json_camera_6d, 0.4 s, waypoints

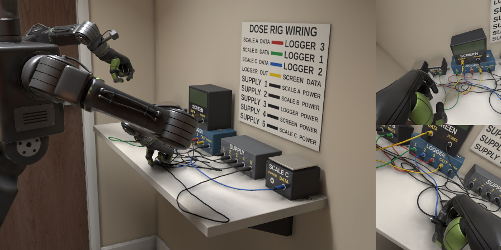R -100 143 1450, -8 89 45, 85 -17 49, 0, tips 16 38 105, 18 57 108, 7 45 63, -10 41 57, -21 40 52. L -229 -154 1533, 22 96 18, -55 28 -79, 10, tips 17 -29 106, 17 -65 108, 6 -43 74, -10 -40 66, -21 -39 59. Base. Camera 504, 1 -97 -25
{"right": {"position": [-0.100, 0.143, 1.450], "rotation": [-0.518, -0.422, 0.744, 0.852, -0.173, 0.495], "gripper": 0.000, "thumb": [0.016, 0.038, 0.105], "index": [0.018, 0.057, 0.108], "middle": [0.007, 0.045, 0.063], "ring": [-0.010, 0.041, 0.057], "little": [-0.021, 0.040, 0.052]}, "left": {"position": [-0.229, -0.154, 1.533], "rotation": [0.808, -0.071, -0.585, -0.548, 0.275, -0.790], "gripper": 0.010, "thumb": [0.017, -0.029, 0.106], "index": [0.017, -0.065, 0.108], "middle": [0.006, -0.043, 0.074], "ring": [-0.010, -0.040, 0.066], "little": [-0.021, -0.039, 0.059]}, "base": [0.000, 0.000, 0.000]}

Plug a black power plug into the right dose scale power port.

{"right": {"position": [-0.101, 0.126, 1.440], "rotation": [-0.518, -0.422, 0.744, 0.852, -0.173, 0.495], "gripper": 0.000, "thumb": [0.021, 0.062, 0.088], "index": [0.025, 0.032, 0.089], "middle": [0.007, 0.045, 0.063], "ring": [-0.010, 0.043, 0.056], "little": [-0.021, 0.040, 0.051]}, "left": {"position": [-0.229, -0.155, 1.533], "rotation": [0.808, -0.071, -0.585, -0.548, 0.275, -0.790], "gripper": 0.010, "thumb": [0.016, -0.029, 0.106], "index": [0.017, -0.065, 0.108], "middle": [0.006, -0.044, 0.074], "ring": [-0.010, -0.040, 0.066], "little": [-0.021, -0.039, 0.060]}, "base": [0.000, 0.000, 0.000]}
